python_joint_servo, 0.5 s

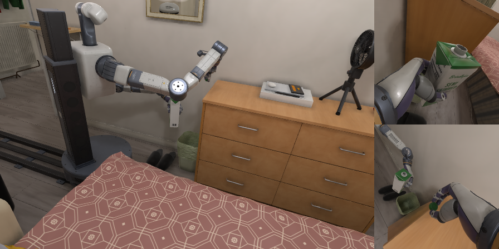R joints 70 52 -29 70 89 -102 -45, 588 -404 809, 0 -1 -100, 51 86 -1, 20, tips 15 27 125, 24 62 126, 6 61 125, -10 43 56, -22 42 51. L joints 39 3 -52 63 85 -46 5, 522 -183 507, -49 -68 -55, -82 58 2, 62, tips 16 -6 124, 21 -82 125, 4 -83 126, -12 -84 122, -27 -79 109. Torso joints 383. Base. Camera -416 -1293 1242, 60 62 -50, 74 -66 7
right.servo_j([1.226, 0.903, -0.500, 1.226, 1.546, -1.784, -0.790])
right.gripper.move(0.020)
right.move_thumb(0.015, 0.027, 0.125)
right.move_index(0.024, 0.062, 0.126)
right.move_middle(0.006, 0.061, 0.125)
right.move_ring(-0.010, 0.043, 0.056)
right.move_little(-0.022, 0.042, 0.051)
left.servo_j([0.687, 0.047, -0.905, 1.102, 1.478, -0.811, 0.095])
left.gripper.move(0.062)
left.move_thumb(0.016, -0.006, 0.124)
left.move_index(0.021, -0.082, 0.125)
left.move_middle(0.004, -0.083, 0.126)
left.move_ring(-0.012, -0.084, 0.122)
left.move_little(-0.027, -0.079, 0.109)
torso.move(0.383)
base.move(0.000, 0.000, 0.000)

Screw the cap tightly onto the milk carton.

right.servo_j([1.418, 0.820, -0.971, 1.162, 1.955, -1.916, -1.362])
right.gripper.move(0.005)
right.move_thumb(0.017, 0.043, 0.121)
right.move_index(0.022, 0.052, 0.123)
right.move_middle(0.006, 0.055, 0.122)
right.move_ring(-0.011, 0.043, 0.056)
right.move_little(-0.021, 0.041, 0.052)
left.servo_j([0.687, 0.049, -0.908, 1.107, 1.473, -0.807, 0.103])
left.gripper.move(0.047)
left.move_thumb(0.016, -0.036, 0.121)
left.move_index(0.020, -0.066, 0.123)
left.move_middle(0.004, -0.075, 0.124)
left.move_ring(-0.013, -0.079, 0.122)
